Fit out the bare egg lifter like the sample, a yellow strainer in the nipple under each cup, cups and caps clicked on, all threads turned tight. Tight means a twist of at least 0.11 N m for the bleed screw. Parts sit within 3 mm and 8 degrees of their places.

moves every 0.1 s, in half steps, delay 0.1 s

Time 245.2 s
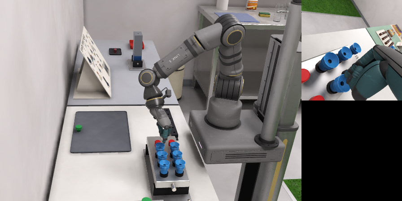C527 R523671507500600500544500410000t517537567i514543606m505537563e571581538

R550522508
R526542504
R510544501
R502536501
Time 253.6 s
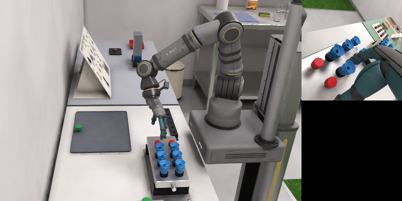C527 R517669519500600500536500407081t513489603i520585606m505589605e570580542

hold
hold
R479492514500506500500t500505501i500497500m500494500
R455482530500514500500t500511501i500491500m500488500
R421478550500528500500t500512501i500491499m500488500
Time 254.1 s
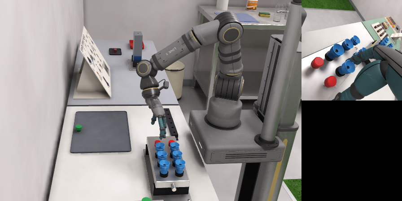C527 R516668520500600500534500406080t513492604i519582606m505587605e570580542

R400480565500538500500t500513500m500488500
R386488573500548500500t500512500i501494499m500488500
R381494577500550500500t500512500i501490500m500488500
R380500579500552500500t500504500i500496500m500498500
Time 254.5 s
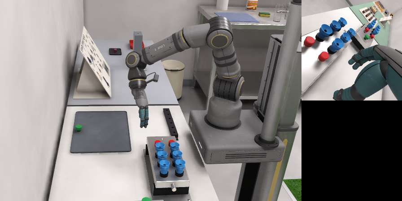C527 R500665530500600500513500401052t513507604i520573605m505571605e563583538

R378506579499552502500t500501500i500499500m500499500
R381512577499552502500t500503500i500497500m500497500
R381516577499552502500t500504500
R381520577499552502500t500501500i500498500m500498500
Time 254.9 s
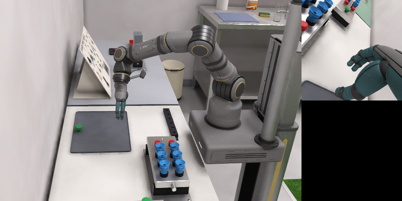C527 R480666542501600500484500401043t513512605i520568605m505567605e549591537

R381526577499552502500t500502500i500499500m500499500
R381534576499554502500t500507499i499496499m500496499
R384540574499554502500t500502500i500498500m500499500
R387550571501554503500t500499500
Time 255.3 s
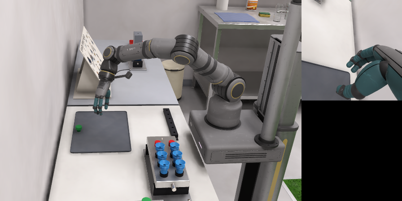C527 R461671555501600500456500410035t513516604i520564605m505563605e536601542

R391560570501552503500
R400574565501552503500t500498500m500501500
R410586557499552502500
R429588545499544502500
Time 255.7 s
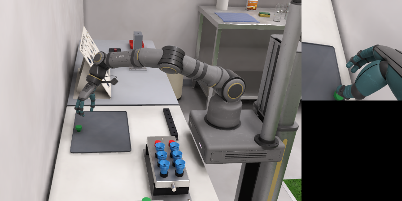C527 R444681566501600500432501427037t513514604i520564605m505564605e526613549

R450580530499534502500
R472554516501520503500
R487528506
R496508501501504503500
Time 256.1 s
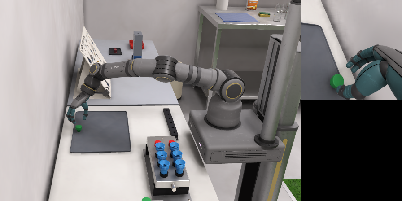C527 R436693571501600500420500440038t513514604i520564605m505564605e521624554

hold
hold
hold
hold
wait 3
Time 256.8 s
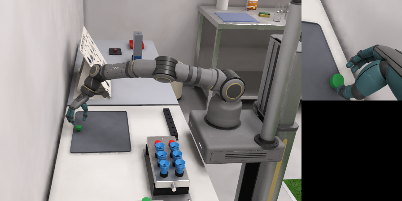C527 R435693571500600500419500441038t513514604i520564605m505564605e521625554

R502512501
R502526501
R502536501
R501536503t500503500i500497500m500497500
R500528500t500505500i500495500m500495500
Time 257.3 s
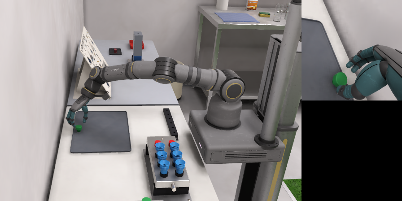C527 R436697571500600500419500441038t513514604i520564605m505564605e521626554

R500522500i500495500
Rt500504500i500495500m500495500
Rt500504500i500495500m500495500
Rt500504500i500495500m500495500
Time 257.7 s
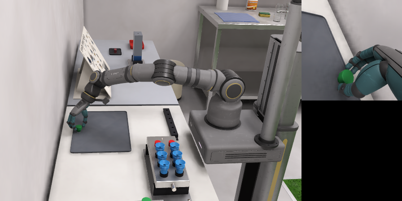C527 R436701571500600500419500441028t513519604i520559605m505559605e520628555

Rt500504500i500495500m500495500
Rt500499500m500501500
Rt500507499i499497499m500497499
Rt501515496i499494498m500494497
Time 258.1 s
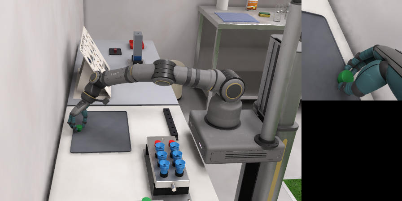C527 R435701571500600500419500441023t513520605i520555606m505556606e520628555

Ri499495498
R502490501500498500500t501515496i499493498m500493498
R504472499500492500500
R508454496500480500500t501513497
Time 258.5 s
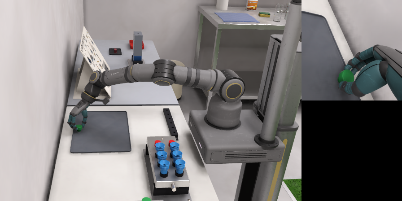C527 R436700571500600500419500441020t513522604i520554605m506555605e520628555

R513444494500468500500
R520442490500458500500t502514496
R525444487500452500500
R531448481500450500500t502515496i499493498m499493497
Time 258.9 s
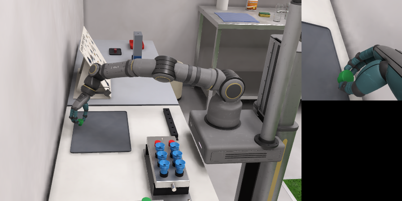C527 R438692570500600500431500427020t513522604i520554605m506555605e521625556

R536452480499448497500i499492498m499492497
R539454477499450497500t501515496
R541460475499450497500t501516495
R544464474500450500500t501518494i498491497
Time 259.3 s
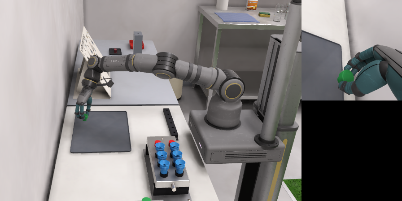C527 R444684566500600500455500411020t513522604i521554605m505555605e522622558

R546466473500450500500t502519494m500491496e505486485
R549470472500450500500i498490497
R550472470500450500500
R550474470500450500500
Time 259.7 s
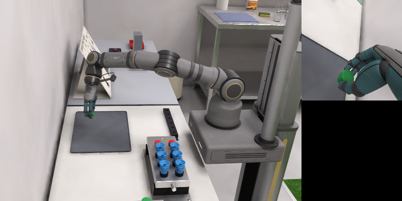C527 R451679561500600500482500402020t513522604i520554605m505555605e523620556

R551478470501448498500
R551480470499450497500
R552482468499450497500
R552486468500450500500
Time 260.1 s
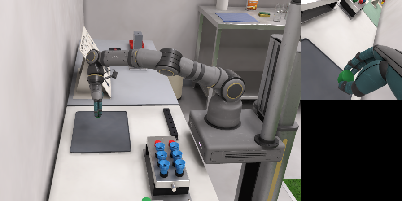C527 R459675556500600500511500401020t513522604i520554605m505555605e524617552

R552486468500450500500
R554488469500450500500
R554490469501450498500
R554492469501450498500e519476473
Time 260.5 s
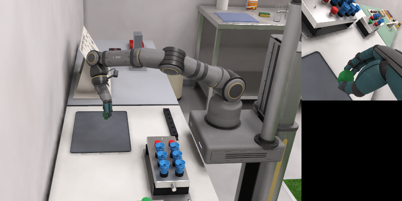C527 R468673551499600500538500408020t513522604i520554605m505555605e527613547

R554496469501448498500e523474474
R555496467500448500500
R555498467500448500500
R555500467500450500500
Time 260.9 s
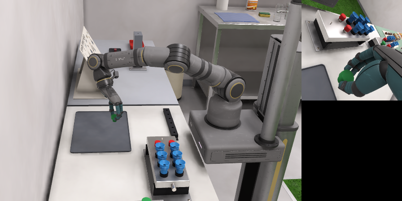C527 R477672546499600500563501422020t513522604i520554605m505555605e530609542

R552502468501450498500
R552504468501450498500
R552506468501450498500
R551512470498454499500
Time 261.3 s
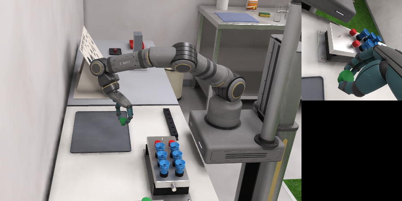C527 R486673540500600500583500444020t513522604i520554605m505555605e535606536

R548518473500460500500t501519494
R538518481500470500500
R523512488
hold
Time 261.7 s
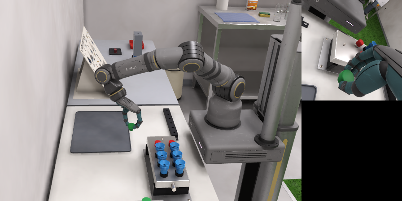C527 R493675536500600500593500463020t513522604i520554605m505555605e540603531

hold
hold
B499500500
B491502500
B476505500
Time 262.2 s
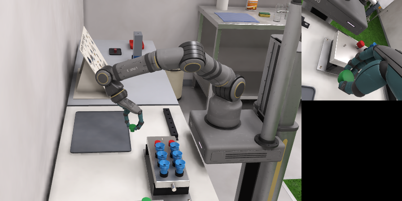C527 R494676535500600500593500464020t513522604i520554605m505555605e541603530

R504496499500500500500 B460507499
B450509499
B448509499
B454509499
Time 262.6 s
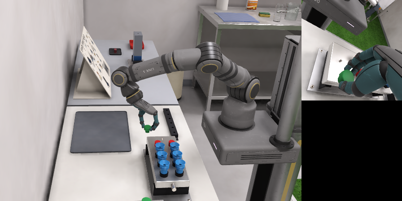C527 R511676535500600500593500464020t513522604i520554605m505555605e555603529

B467506499
B485503500
hold
hold
